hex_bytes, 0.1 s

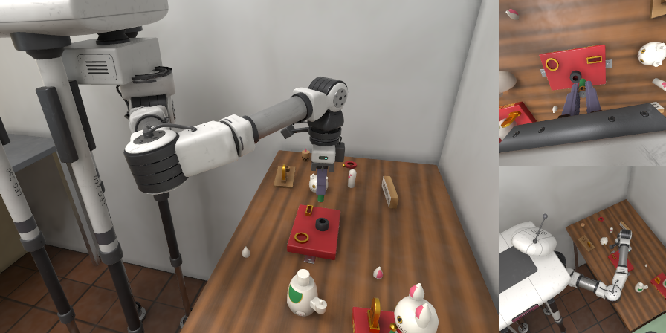R 153 408 651, 1 100 0, 21 0 98, 12. Base. Camera 531, -2 47 88, 100 4 0

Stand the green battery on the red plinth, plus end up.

7DC7BF846800800800FFF800800800
